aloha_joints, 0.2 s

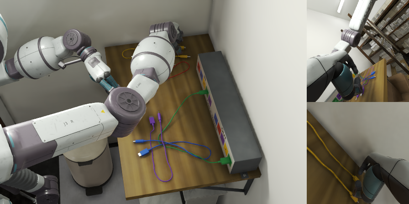R joints 80 -19 -89 46 46 -36 -11, 735 479 18, 47 -3 -88, 16 99 5, 10, tips 24 37 133, 26 80 135, 9 54 93. L joints -8 21 17 134 90 -66 -67, 421 185 115, 43 -50 -76, -26 73 -63, 6, tips 24 -39 133, 26 -77 135, 9 -55 93. Torso joints 534. Base. Camera 418 -640 1205, 10 58 -81, 98 -18 -1
[-0.134, 0.373, 0.300, 2.332, 1.578, -1.149, -1.165, 0.05, 0.024, -0.039, 0.133, 0.026, -0.077, 0.135, 0.009, -0.055, 0.093, 1.397, -0.339, -1.557, 0.800, 0.807, -0.625, -0.187, 0.08, 0.024, 0.037, 0.133, 0.026, 0.080, 0.135, 0.009, 0.054, 0.093, 0.534, 0.000, 0.000, 0.000]

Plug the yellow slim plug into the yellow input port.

[-0.135, 0.373, 0.300, 2.331, 1.579, -1.149, -1.166, 0.05, 0.024, -0.040, 0.133, 0.027, -0.077, 0.136, 0.009, -0.055, 0.093, 1.382, -0.351, -1.559, 0.770, 0.803, -0.606, -0.199, 0.08, 0.024, 0.037, 0.133, 0.025, 0.080, 0.135, 0.009, 0.054, 0.093, 0.534, 0.000, 0.000, 0.000]
